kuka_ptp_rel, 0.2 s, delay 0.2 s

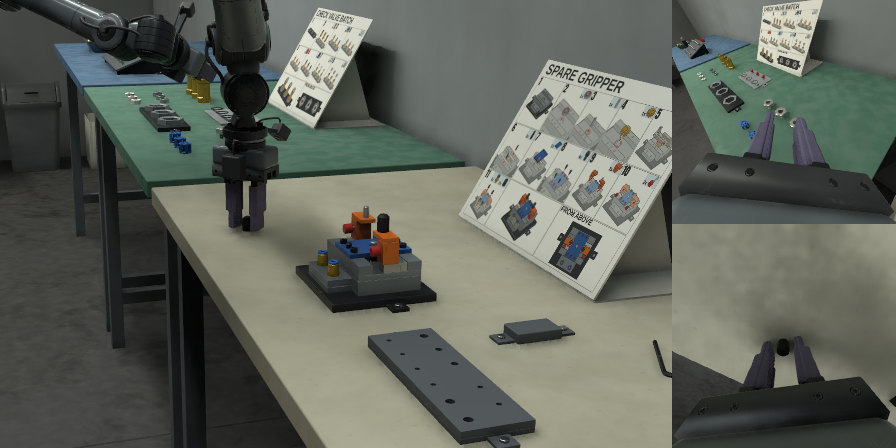R joints 94 8 -120 91 -61 4 -53, 457 -27 17, 0 0 -100, 71 -70 0, 29. L joints 48 76 -76 124 17 -95 -108, 496 477 190, 57 72 -38, 66 -69 -32, 29. Torso joints 437. Base. Camera 91 -1489 455, 32 90 -28, 94 -33 2

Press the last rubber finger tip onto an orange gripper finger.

R: GRIP(0.1)
